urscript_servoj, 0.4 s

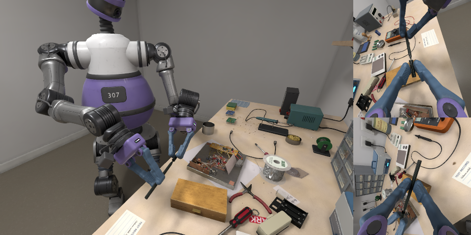R joints 59 -11 -51 49 -136 48 78, 668 157 149, 48 59 -65, -35 -55 -76, 7. L joints 16 11 0 110 32 -76 147, 576 228 148, 70 -37 -61, -58 -79 -19, 9. Torso joints 236. Camera 971 146 466, -88 19 -43, 21 98 -1
servoj([1.0348, -0.1897, -0.8955, 0.8480, -2.3758, 0.8443, 1.3606]) # right
rq_move(238) # right
servoj([0.2723, 0.1872, 0.0036, 1.9174, 0.5563, -1.3219, 2.5595]) # left
rq_move(233) # left
set_torso([0.236])

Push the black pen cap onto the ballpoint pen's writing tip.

rq_move(255) # right
servoj([0.3307, 0.1558, -0.0309, 1.8501, 0.5175, -1.3060, 2.5669]) # left
rq_move(255) # left
